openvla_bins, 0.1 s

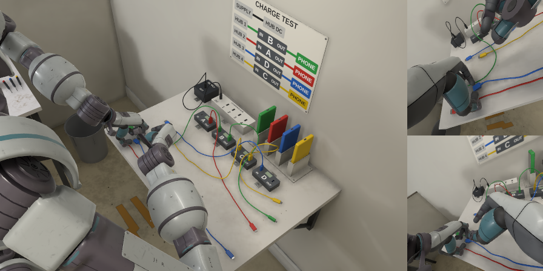R -191 -7 1320, -59 -6 81, 74 -45 50, 14, tips 22 33 154, 23 82 155, 8 55 93. L -273 20 1466, 0 69 73, -73 50 -47, 10, tips 24 -37 133, 26 -80 135, 8 -54 93. Base. Camera 1882, 0 -69 -73

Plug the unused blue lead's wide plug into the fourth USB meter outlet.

128 128 128 128 128 128 32 128 128 128 128 128 128 128 128 128 128 128 128 128 128 128 8 128 128 128 128 128 128 128 128 128 128 128 128
